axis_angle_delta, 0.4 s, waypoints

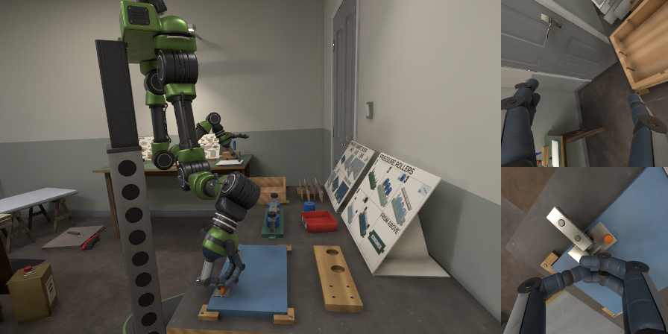R 34 -662 37, 0 0 -100, 96 27 0, 0, tips 0 -1 125, 12 2 128, -12 2 128. L 512 205 245, 86 1 -51, -49 -28 -83, 126, tips 0 75 145, 12 -74 147, -12 -74 147. Base. Camera -157 -1220 443, 44 88 -20, 89 -46 -5

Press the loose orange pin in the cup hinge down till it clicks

right position: -0.2 0.0 -1.5; thumb: 0.0 1.0 -0.7; index: 0.0 -1.0 -0.6; middle: 0.0 -0.9 -0.6
left position: 0.0 0.0 0.0
base: 0.0 0.0 0.0
